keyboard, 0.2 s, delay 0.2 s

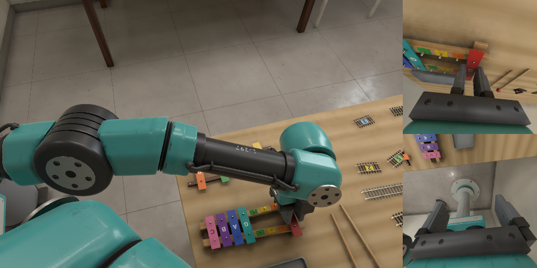R -29 397 -11, 0 100 0, 32 0 -95, 94. L 197 624 191, 6 94 -33, 98 1 21, 19. Camera 668, -1 84 54, 100 1 0

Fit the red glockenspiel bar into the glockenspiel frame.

L> x3
